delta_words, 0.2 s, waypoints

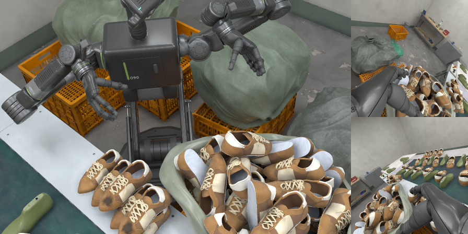R -265 1008 1007, 86 49 -15, -21 7 -97, 96, tips 15 -12 123, 21 106 124, 4 106 125, -13 107 122, -28 104 102. L 155 996 1107, -1 45 -89, -91 -38 -17, 96, tips 15 12 123, 21 -106 124, 4 -106 125, -13 -107 122, -28 -104 102. Camera 2151, -6 74 67, 100 8 0

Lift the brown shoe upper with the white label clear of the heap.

R right 1 away 1 L right 10 down 7 near 21 cw 7 tipright 3
